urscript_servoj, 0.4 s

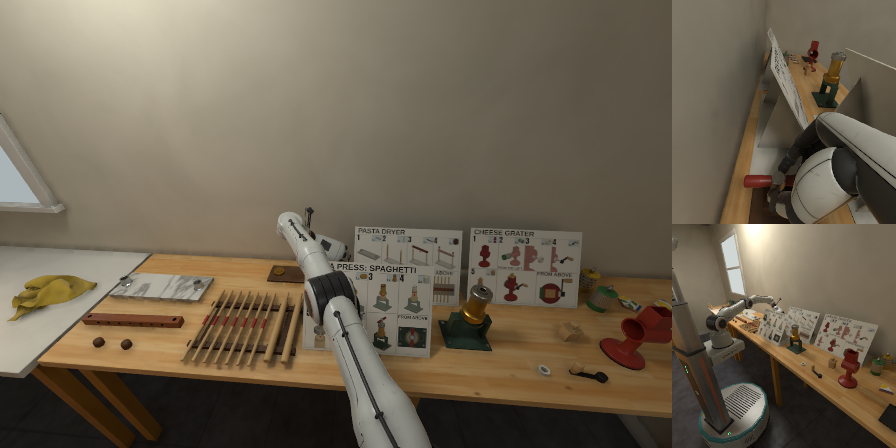R joints -6 72 31 -79 111 115, 836 -105 107, 36 -30 -89, -64 -77 0, 12, tips 22 42 176, 23 90 177, 9 62 103, -14 57 91, -30 56 83. Torso joints 504. Base. Camera 29 133 813, 82 -23 -53, -27 -96 0
servoj([-0.1125, 1.2623, 0.5343, -1.3789, 1.9303, 2.0025])
rq_move(232)
set_thumb([0.022, 0.042, 0.176])
set_index([0.023, 0.090, 0.177])
set_middle([0.009, 0.062, 0.103])
set_ring([-0.014, 0.057, 0.091])
set_little([-0.030, 0.056, 0.083])
set_torso([0.504])
set_base([0.000, 0.000, 0.0000])

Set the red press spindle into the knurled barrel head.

servoj([-0.1121, 1.2640, 0.5319, -1.3785, 1.9310, 2.0009])
rq_move(218)
set_thumb([0.021, 0.037, 0.177])
set_index([0.022, 0.095, 0.178])
set_middle([0.009, 0.062, 0.105])
set_ring([-0.014, 0.057, 0.094])
set_little([-0.029, 0.056, 0.084])
